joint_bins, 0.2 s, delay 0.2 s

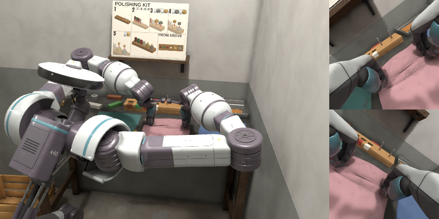R joints -29 110 79 126 79 -61 37, 692 -237 824, 0 0 -100, 91 41 0, 0, tips 24 67 148, 30 83 153, 6 76 153. L joints 149 19 -95 124 76 -105 126, 616 -68 824, -1 1 -100, -91 -42 1, 0, tips 22 -60 151, 30 -71 153, 6 -75 153. Torso joints 166. Base. Camera -586 -866 1582, 78 46 -43, 52 -85 3

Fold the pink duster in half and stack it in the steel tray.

131 128 129 127 131 126 127 0 128 128 128 128 128 128 128 128 128 129 128 130 127 130 127 126 0 128 128 128 128 128 128 128 128 128 128 128 128 128
